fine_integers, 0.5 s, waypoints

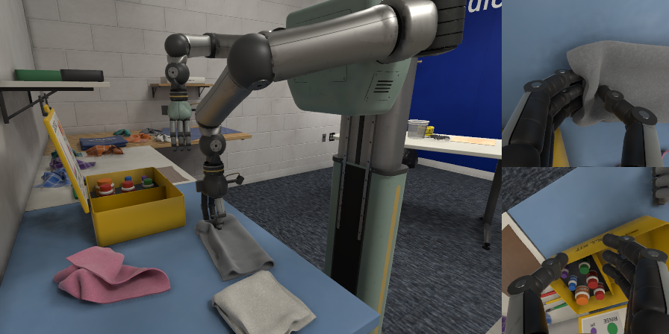R 393 -368 216, 0 1 -100, 33 94 1, 45, tips 0 -32 145, 23 30 147, 0 30 147, -23 31 147. L 372 -138 19, 1 6 -100, 8 99 6, 17, tips 0 25 145, 23 -10 147, 0 -10 147, -23 -10 147. Base. Camera 676 580 412, -49 -83 -28, -86 51 1
39302,-36758,21557,-5299,-30962,-127,4459,0,-3222,14476,2303,3047,14668,0,3008,14677,-2303,3054,14704,37171,-13827,1894,1292,31326,936,1723,0,2507,14505,2303,-1043,14671,0,-986,14674,-2303,-1022,14678,0,0,0

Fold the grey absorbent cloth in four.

39358,-36818,21554,-5466,-30927,-109,4541,0,-3264,14508,2303,3038,14667,0,3102,14649,-2303,2998,14699,37094,-13867,1724,1287,31346,826,758,0,2459,14519,2303,-31,14690,0,-122,14690,-2303,-55,14700,-8,-15,-1
